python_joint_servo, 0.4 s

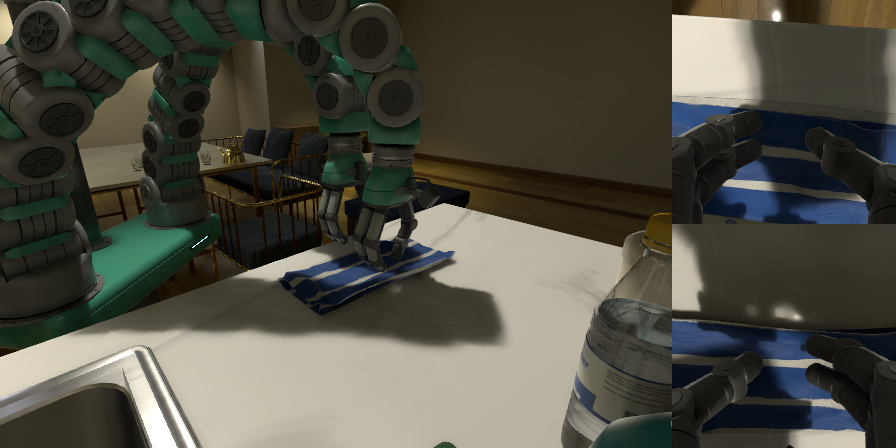R joints 18 13 -16 14 27 28 128, 675 -164 961, -3 3 -100, -64 -77 -1, 30, tips 0 -24 145, 12 23 147, -12 23 147. L joints -29 12 2 18 -1 24 -102, 600 -71 961, 3 -4 -100, 64 77 -1, 30, tips 0 24 146, 12 -23 146, -12 -23 147. Camera 693 -692 1211, -17 92 -35, 98 18 -2
right.servo_j([0.319, 0.220, -0.279, 0.245, 0.469, 0.489, 2.238])
right.gripper.move(0.030)
right.move_thumb(0.000, -0.024, 0.145)
right.move_index(0.012, 0.023, 0.147)
right.move_middle(-0.012, 0.023, 0.147)
left.servo_j([-0.499, 0.201, 0.026, 0.314, -0.026, 0.411, -1.789])
left.gripper.move(0.030)
left.move_thumb(0.000, 0.024, 0.146)
left.move_index(0.012, -0.023, 0.146)
left.move_middle(-0.012, -0.023, 0.147)

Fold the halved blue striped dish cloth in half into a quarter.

right.servo_j([0.309, 0.221, -0.286, 0.247, 0.478, 0.486, 2.348])
left.servo_j([-0.514, 0.199, 0.030, 0.323, -0.036, 0.400, -1.861])
left.gripper.move(0.031)
left.move_index(0.012, -0.024, 0.147)
left.move_middle(-0.012, -0.023, 0.146)
